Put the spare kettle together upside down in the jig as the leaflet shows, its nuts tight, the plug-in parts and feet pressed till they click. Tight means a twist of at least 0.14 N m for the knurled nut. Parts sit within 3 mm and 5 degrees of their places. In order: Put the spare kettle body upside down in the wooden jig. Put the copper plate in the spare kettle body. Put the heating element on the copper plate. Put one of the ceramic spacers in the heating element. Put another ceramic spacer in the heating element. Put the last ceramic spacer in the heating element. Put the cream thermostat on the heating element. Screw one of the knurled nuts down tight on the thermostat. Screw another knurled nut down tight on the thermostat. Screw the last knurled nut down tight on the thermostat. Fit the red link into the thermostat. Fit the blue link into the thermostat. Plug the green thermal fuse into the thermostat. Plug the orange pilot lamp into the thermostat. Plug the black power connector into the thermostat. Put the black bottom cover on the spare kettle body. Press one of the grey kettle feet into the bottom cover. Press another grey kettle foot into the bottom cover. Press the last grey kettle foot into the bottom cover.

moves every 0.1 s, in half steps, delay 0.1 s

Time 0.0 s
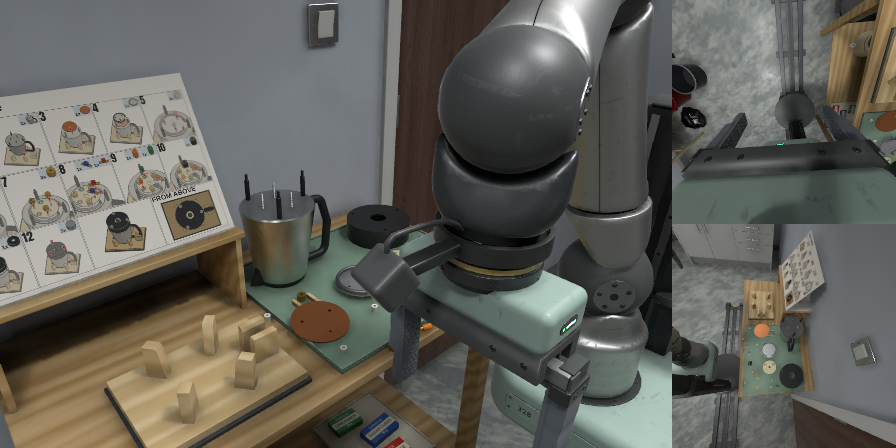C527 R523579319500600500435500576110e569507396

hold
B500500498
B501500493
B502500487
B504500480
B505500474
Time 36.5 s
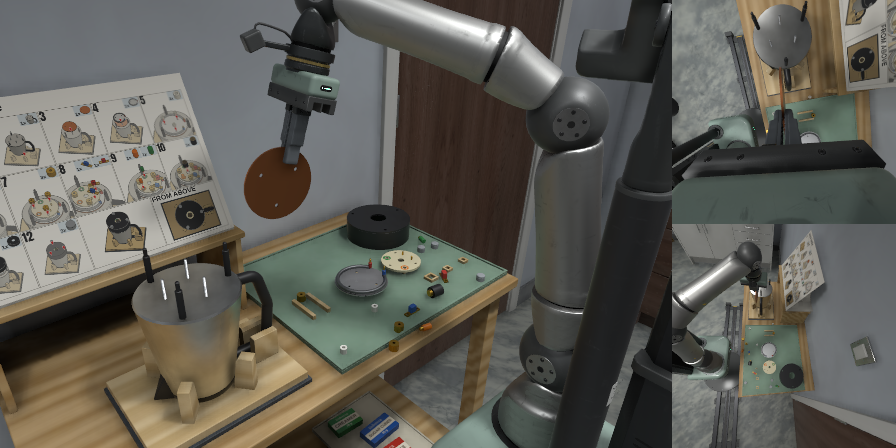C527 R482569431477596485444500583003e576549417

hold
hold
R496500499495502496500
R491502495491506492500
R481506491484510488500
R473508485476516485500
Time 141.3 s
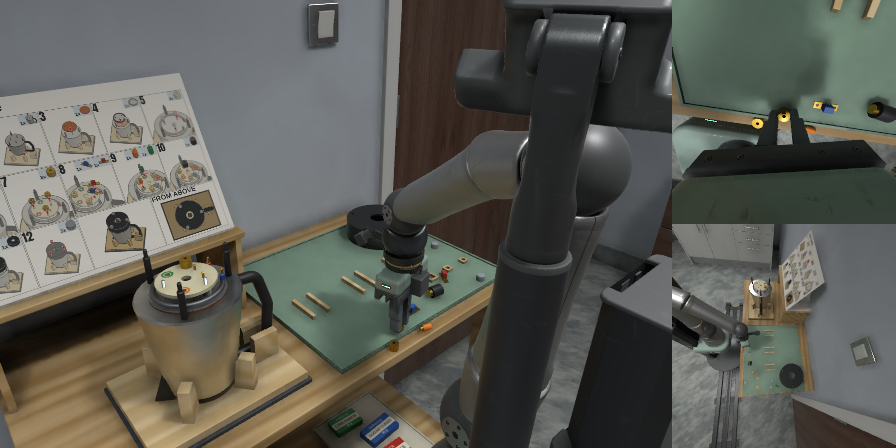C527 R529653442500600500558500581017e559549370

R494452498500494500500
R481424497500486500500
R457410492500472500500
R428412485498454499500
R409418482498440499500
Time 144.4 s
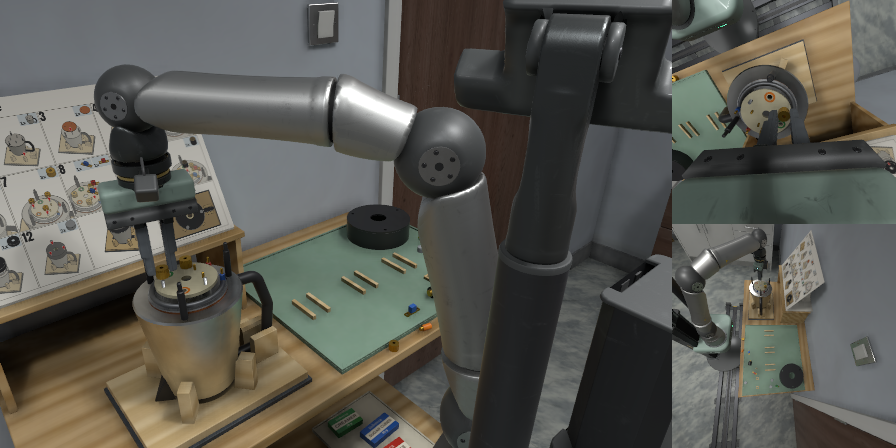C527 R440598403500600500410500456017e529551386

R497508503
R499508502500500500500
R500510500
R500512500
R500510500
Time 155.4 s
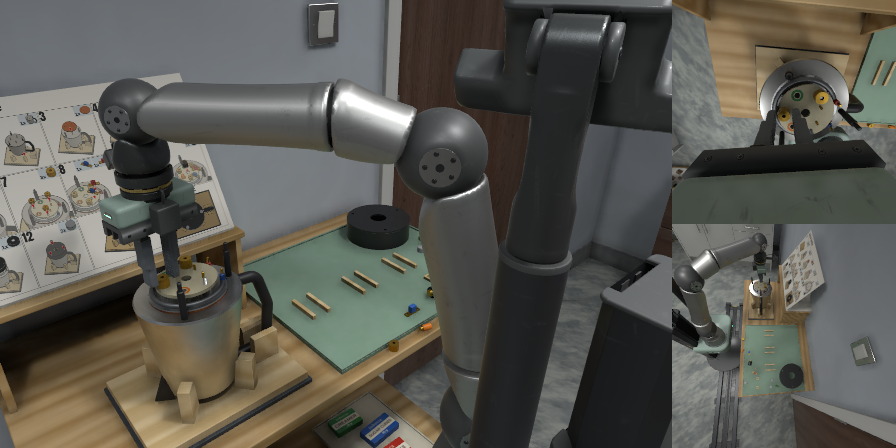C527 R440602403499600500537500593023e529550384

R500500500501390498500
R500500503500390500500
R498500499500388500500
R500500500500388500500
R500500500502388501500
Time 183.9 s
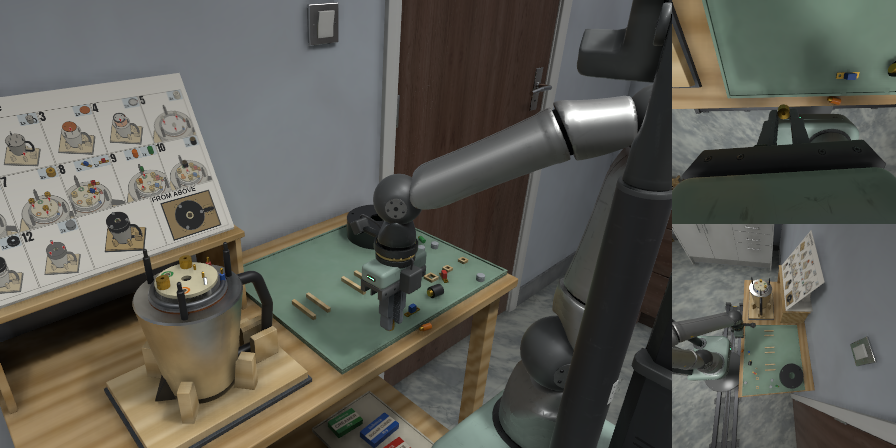C527 R521638429500600500567500575017e603549412

R419438472500432500500
R418442469500432500500
R418444469498432499500
R417444471497432500500
R417444471499432502500
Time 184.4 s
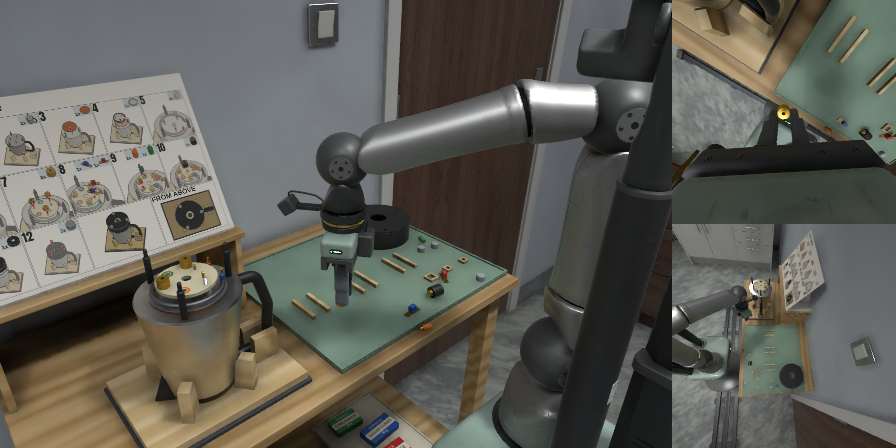C527 R499621421501600500508500600017e585548412

R420444470500432503500
R419444472500432500500
R419444472500434500500
R417444471499434502500
R419444472499432502500
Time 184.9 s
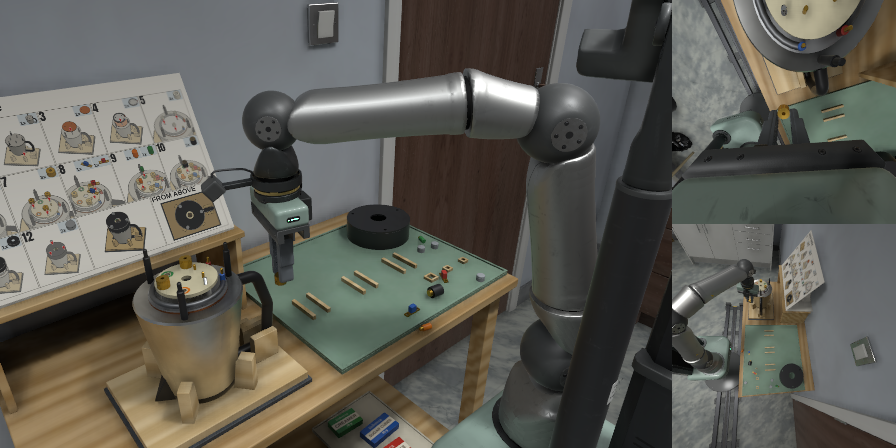C527 R476605413501600500446501584017e564551410

R417444473500432500500e408532487
R423458473502436501500e411538487
R432482475502444501500e422538493
R452504485499460502500e447528497
R477522493499482502500e481510497
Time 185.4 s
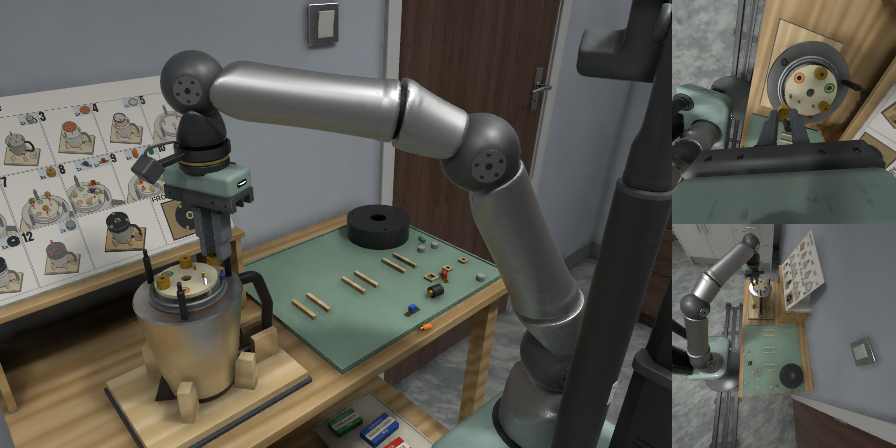C527 R456594406501600500408500539017e542560408

R494522498
R500512500500500500500
hold
hold
R502502501
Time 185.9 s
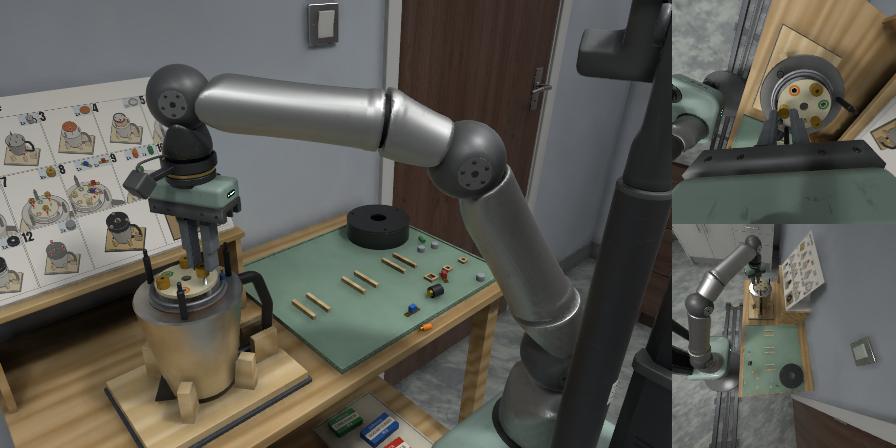C527 R454598405500600500406500535017e542560408

R502504501
R502506501
R500506500
R500508500501500498500
R500510500
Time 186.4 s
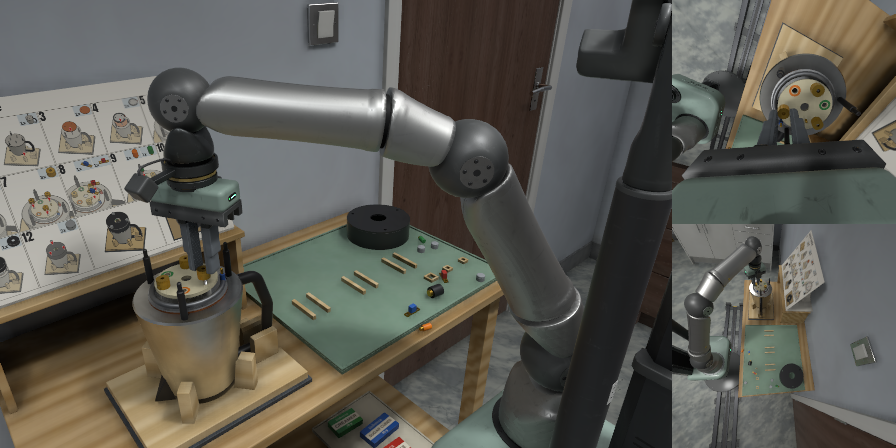C527 R454600405501600500406501535017e542560408

R500510500
R500508500
R500506500
hold
hold
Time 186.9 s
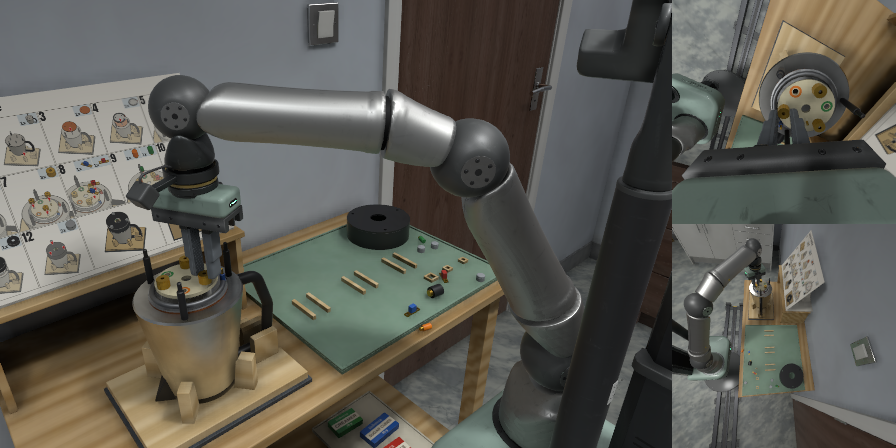C527 R455601406501600500406501535017e543560408

R501502498499546502500
R501502498499594502500
R501502496500608500500
R500502497500608500500
R500502497500608500500
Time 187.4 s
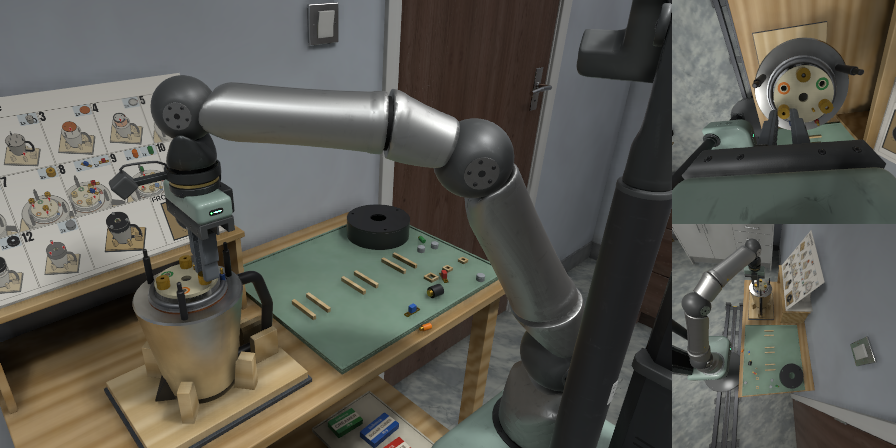C527 R455601405500600500457500590017e544559406

R500502497500608500500
R498502496500608500500
R498502496500608500500
R497502497500610500500
R497502497500610500500e497502479
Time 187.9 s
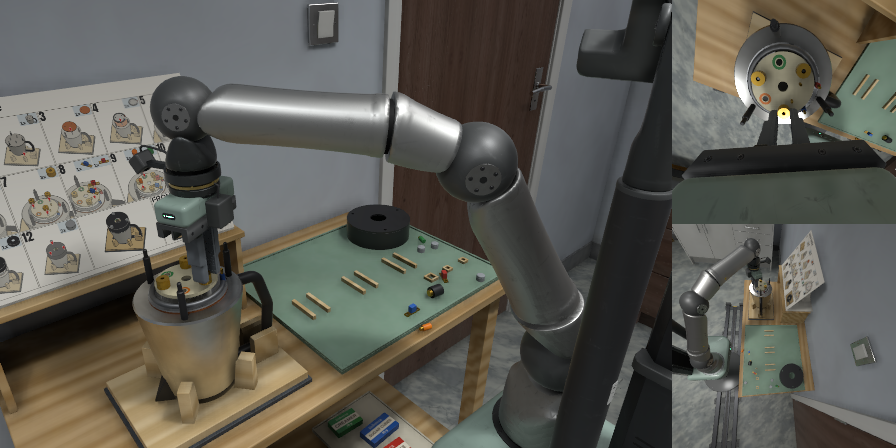C527 R455601404500600500557500582017e544560403

R497502497500608500500
R496502499500608500500
R496502499500608500500
R497502500500608500500
R497502500500608500500
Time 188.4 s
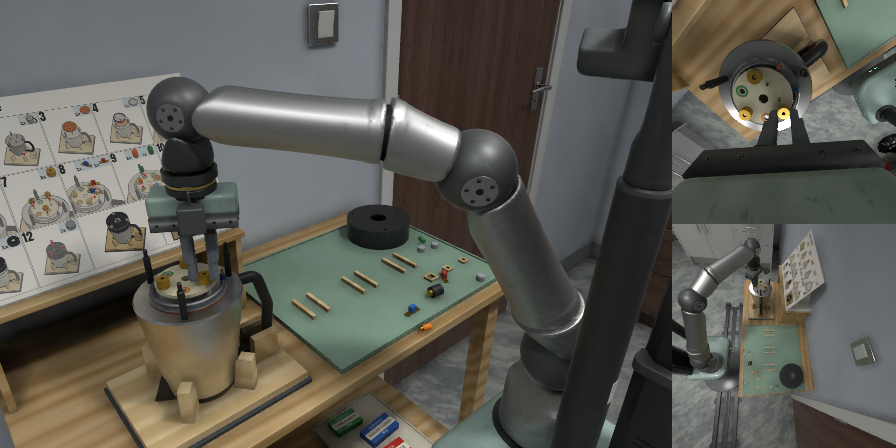C527 R454601404500600500600500492017e543561398

R496502502500610500500
R496502502500608500500
R497502503500608500500e494510479
R497502503500608500500
R499502502500602500500
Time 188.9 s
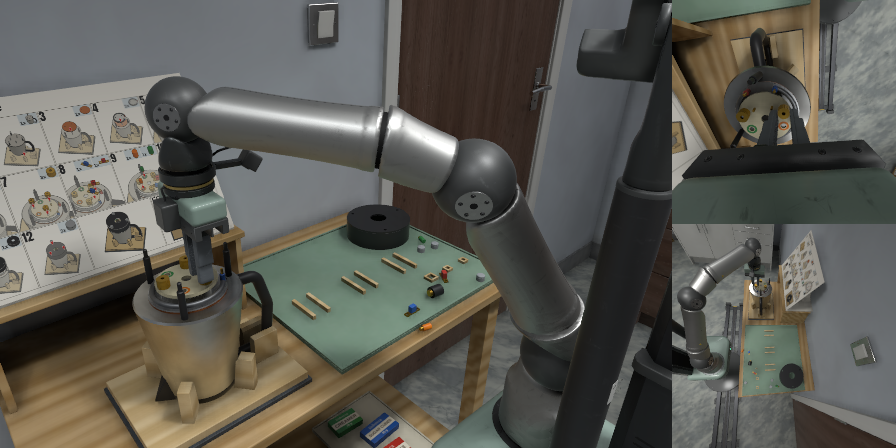C527 R453601404500600500543500410017e541563394

R499502502500562500500
R500502500500520500500
hold
hold
R504500501501452498510
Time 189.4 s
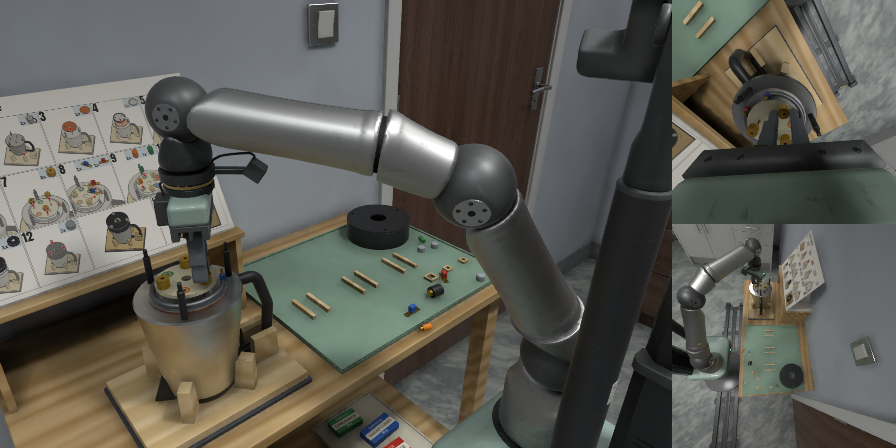C527 R453601404499600500516500401017e541563393

R507500501501406498506
R506500502500392500500
R503500500500390500500
R500498500500392500500
R500498500500392500500
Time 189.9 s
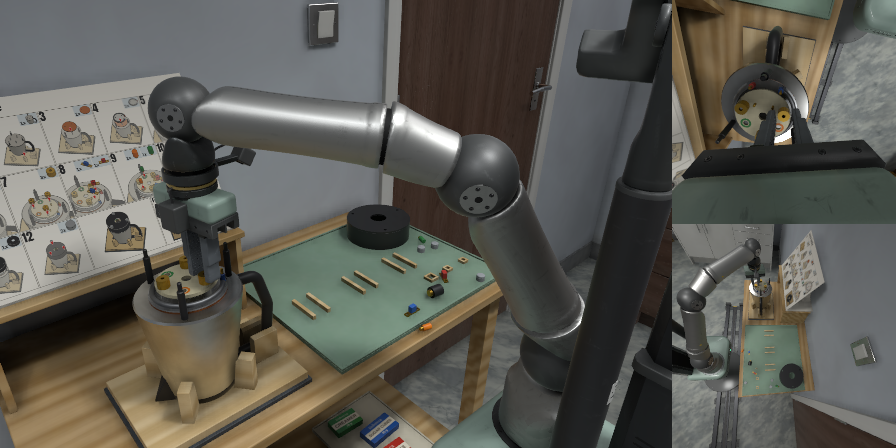C527 R454601404500600500591500459023e543561397

R500500500500392500500
R500500500498392499500e498498509
R499500502500392500500
R500500500500392500500
R500500500500392500500
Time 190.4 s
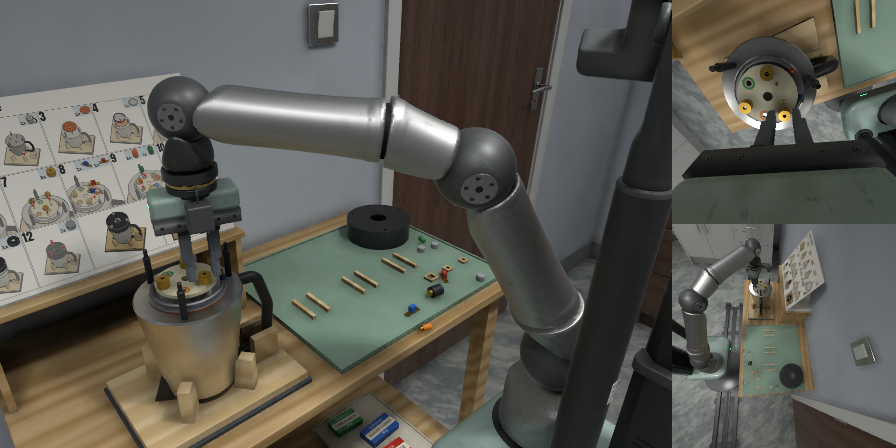C527 R454601405500600500575500566023e543560401

R498500499500392500500
R500500500500390500500
R502500501500390500500
R500500500500392500500
R500500500500392500500
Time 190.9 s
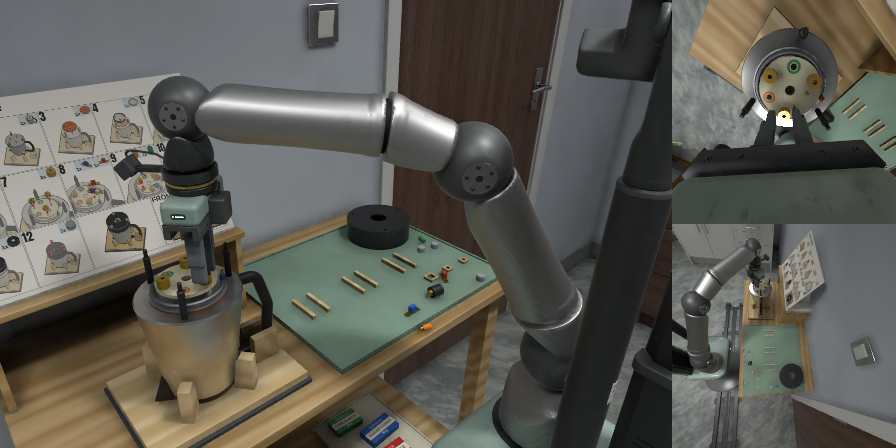C527 R454601404500600500480500598023e543560405

R500500500500392500500
R500500500500392500500e499500504
R500500500500392500500
R501500498502392501500
R502500501502392501500
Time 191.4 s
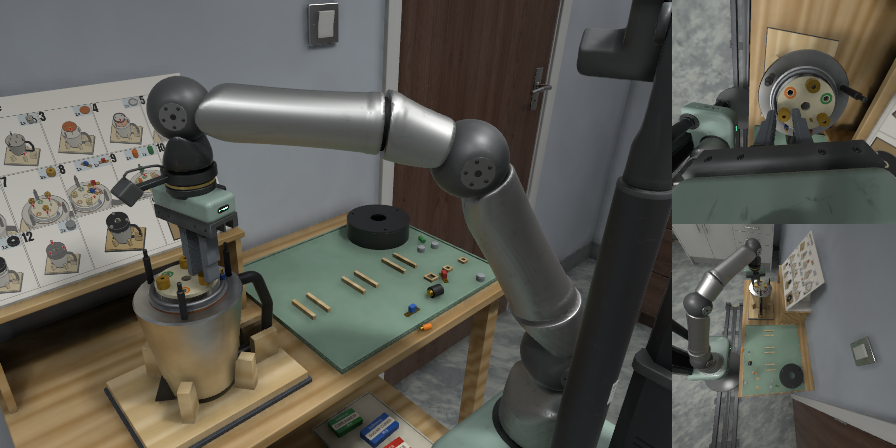C527 R454601405500600500409500541023e543560408

R500500500500392500500
R497500500500392500500
R500500500500392500500
R500500500500392500500
R500500500500392500500
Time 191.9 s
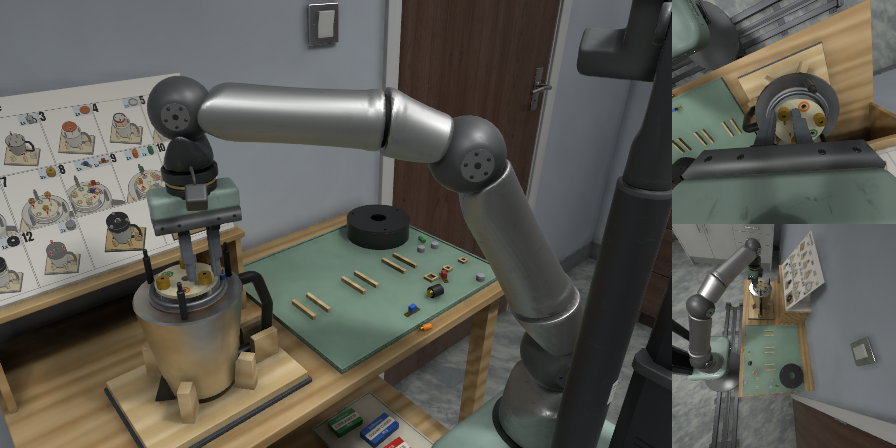C527 R454601405500600500419500442023e543560411

R500502500500392500500
R500502500500398500500e500500506
R500500500500438500500
R501500498500480500500
hold
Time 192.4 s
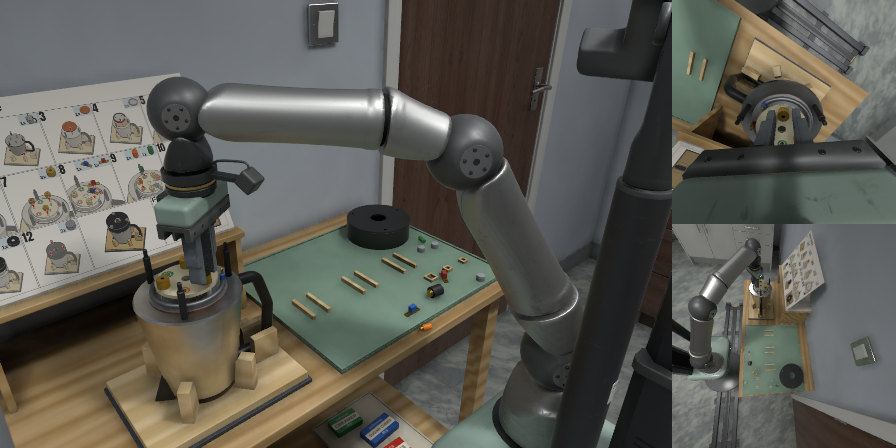C527 R454602404500600500475500403023e543560413

R500500500500500500500
hold
R500500500500508500477
R500500500500546500500
R500500500500588500500
R500500500500606500500
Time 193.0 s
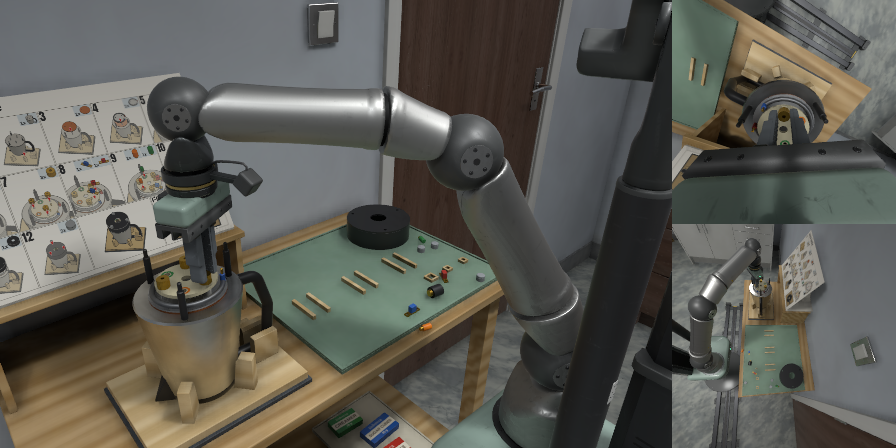C527 R454602405500600500452500412017e543560412

R500500500500608500500
R500500500500608500500
R500500500500608500500
R500500500500610500500
R500500500500610500500
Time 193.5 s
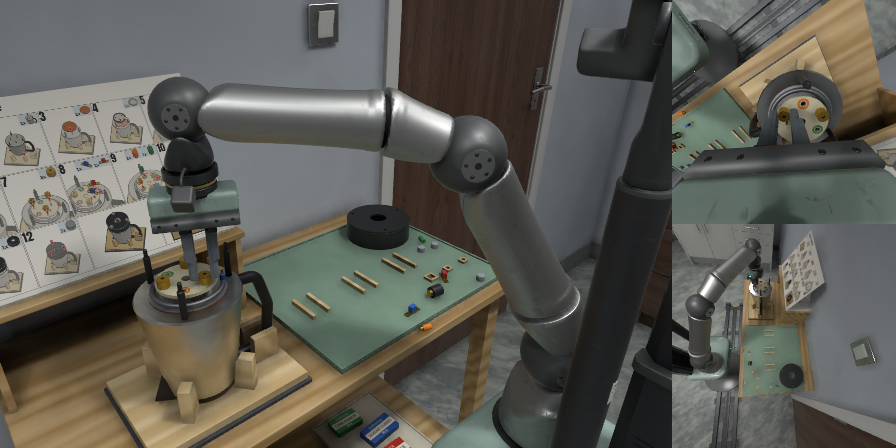C527 R454602405500600500400500498017e543560409

R500500500500608500500e500502482
R500500500500608500500
R500500500500608500500
R500500500500608500500
R500500500500608500500
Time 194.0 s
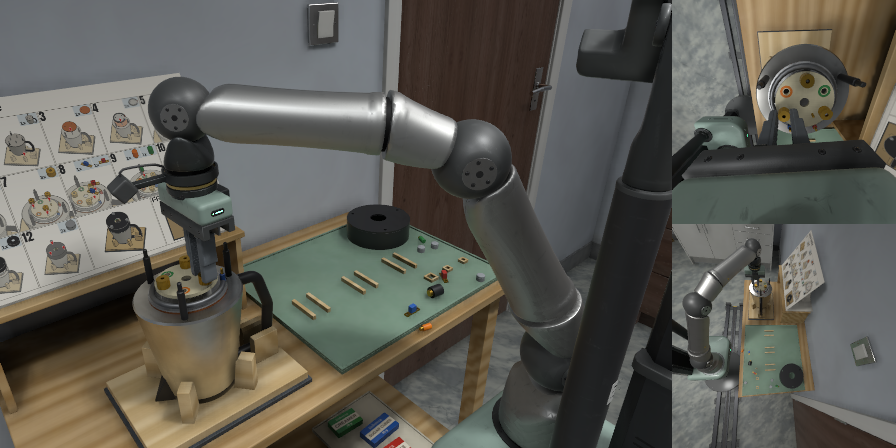C527 R454602405500600500448500585017e543560406

R500500500500608500500
R500500500500608500500
R500500500500608500500
R500500500500608500500
R500500500500608500500e497504482
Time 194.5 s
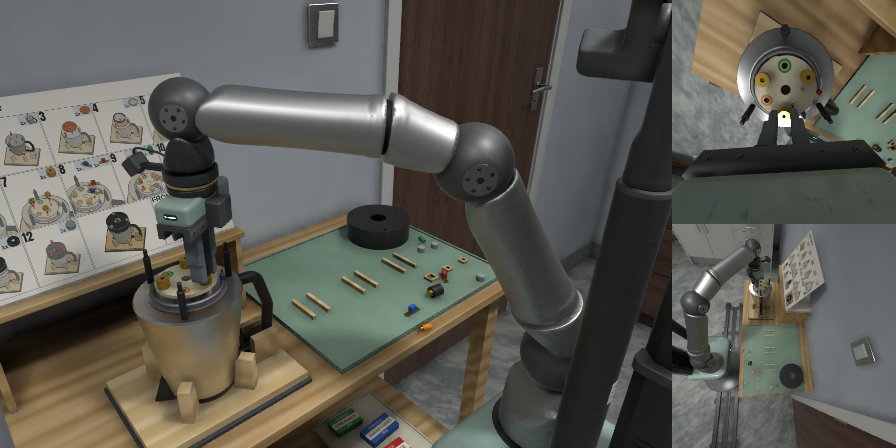C527 R454602405500600500548500588017e543560403

R500500500500608500500
R500500500500608500500
R500500500500610500500
R500500500500610500500
R500500500500608500500
